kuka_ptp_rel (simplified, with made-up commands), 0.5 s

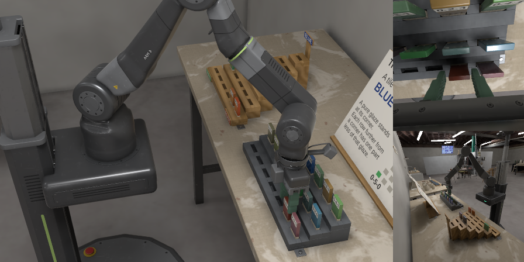R joints 32 47 84 0 48 -32, 467 -330 895, 0 0 -100, 0 -100 0, 45. Torso joints 487. Base. Camera 88 -1206 1802, 14 79 -59, 98 -20 -3

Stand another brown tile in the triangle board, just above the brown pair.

PTP_REL {A1 -0.01, A2 0.86, A3 -0.01, A4 0.03, A5 -0.73, A6 -0.01}
GRIP(4.9)
